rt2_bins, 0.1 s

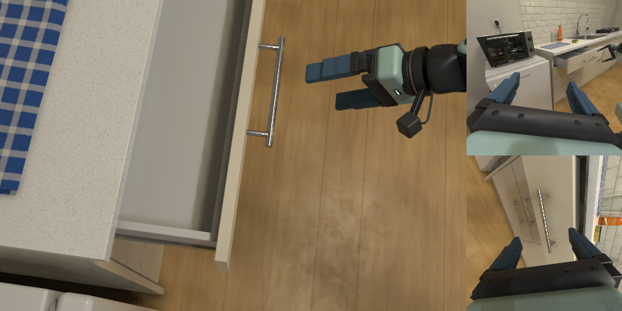R -44 -609 860, 58 -57 -58, 41 -40 82, 94. L 333 54 1021, 20 -97 -10, -95 -17 -28, 94. Camera 287 -416 1605, -18 -25 -95, -80 60 0

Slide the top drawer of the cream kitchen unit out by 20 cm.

1 128 128 128 128 128 128 1 128 128 128 128 128 128 0
